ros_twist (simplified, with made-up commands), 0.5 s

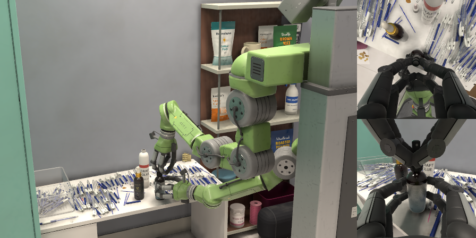R 574 306 60, 85 51 -9, 52 -86 1, 34, tips 19 -24 145, 18 26 146, -18 26 145, -18 -24 145. L 562 299 133, 13 9 -99, 40 -91 -3, 5, tips 19 10 145, 18 -12 146, -18 -4 145, -18 5 145. Camera -1031 901 867, 88 -37 -29, -39 -92 -1

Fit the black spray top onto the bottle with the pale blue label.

right_twist: {linear: {x: 0.000, y: 0.000, z: 0.000}, angular: {x: 0.00, y: 0.00, z: 0.00}}
right_gripper: {position: 0.019}
right_thumb: {thumb_x: 0.000, thumb_y: 0.000, thumb_z: 0.000}
right_index: {index_x: 0.000, index_y: 0.000, index_z: 0.000}
right_middle: {middle_x: 0.000, middle_y: 0.000, middle_z: 0.000}
right_ring: {ring_x: 0.000, ring_y: 0.000, ring_z: 0.000}
left_twist: {linear: {x: -0.004, y: 0.016, z: -0.004}, angular: {x: -0.01, y: 0.00, z: -0.89}}
left_gripper: {position: 0.000}
left_thumb: {thumb_x: 0.000, thumb_y: 0.000, thumb_z: 0.000}
left_index: {index_x: 0.000, index_y: 0.000, index_z: 0.000}
left_middle: {middle_x: 0.000, middle_y: 0.000, middle_z: 0.000}
left_ring: {ring_x: 0.000, ring_y: 0.000, ring_z: 0.000}
